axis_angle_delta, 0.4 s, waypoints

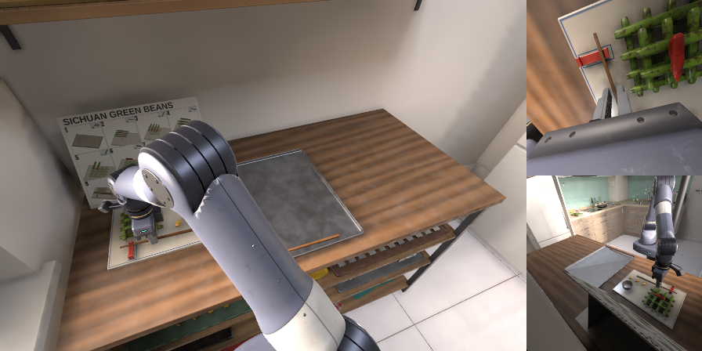R 498 313 35, -1 5 -100, 100 3 -1, 13. Base. Camera 19 130 674, 68 -22 -70, -30 -95 0

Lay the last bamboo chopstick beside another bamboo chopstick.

position: -0.1 -0.2 1.6; rotation: -0.72 -0.49 -0.50 0.1; gripper: 2.0
base: 0.0 0.0 0.0
